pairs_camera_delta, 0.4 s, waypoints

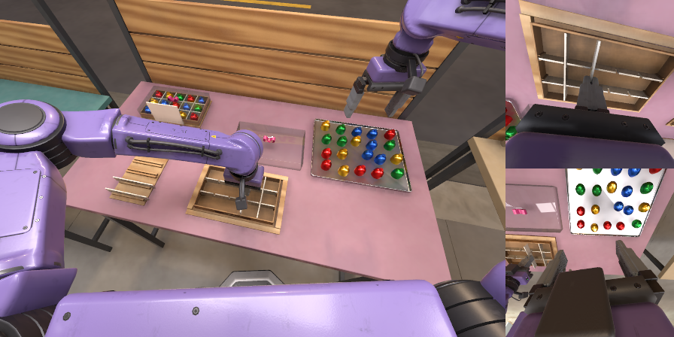R 288 -144 512, 0 53 85, 100 -3 2, 94. L -20 63 619, 1 47 88, -98 -18 11, 2. Base. Head -2 58. Camera 1462, 0 -53 -85

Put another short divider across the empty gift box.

R: position x=+0 y=+0 z=+0 | L: position x=+0 y=+8 z=+13 rotation rx=-2.6 ry=-0.4 rz=+0.3 grip=-2 | base forward=+0 left=+0 turn_left=+0.0
